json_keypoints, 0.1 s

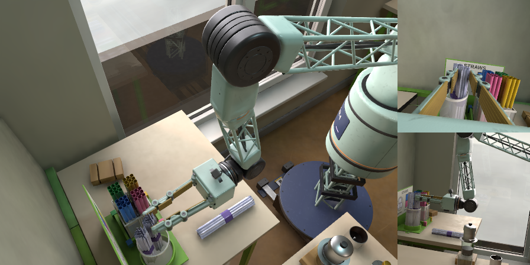R 713 555 975, 70 71 1, 71 -70 0, 38. Base. Camera 517 858 1802, 13 -60 -79, -98 -20 -1
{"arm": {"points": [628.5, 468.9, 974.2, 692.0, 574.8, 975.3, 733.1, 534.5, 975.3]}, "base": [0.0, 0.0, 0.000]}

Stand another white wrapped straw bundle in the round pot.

{"arm": {"points": [628.6, 468.9, 974.1, 686.6, 580.1, 975.3, 738.6, 529.1, 975.3]}}
